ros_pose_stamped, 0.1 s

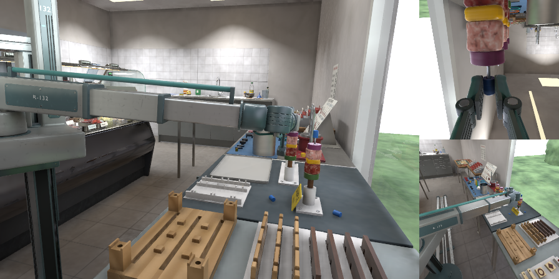R 609 748 1035, -34 93 -16, -94 -34 0, 13. Base. Camera 1110 -116 1167, -71 67 -20, 68 73 3
pose: {position: {x: 0.6092, y: 0.7476, z: 1.0349}, orientation: {x: -0.625, y: 0.437, z: 0.529, w: 0.371}}
gripper: {position: 0.0131}
base: {forward: 0.0000, left: 0.0000, turn_left: 0.000}

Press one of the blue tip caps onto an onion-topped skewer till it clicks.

pose: {position: {x: 0.6101, y: 0.7490, z: 1.0354}, orientation: {x: -0.627, y: 0.439, z: 0.528, w: 0.369}}
gripper: {position: 0.0000}
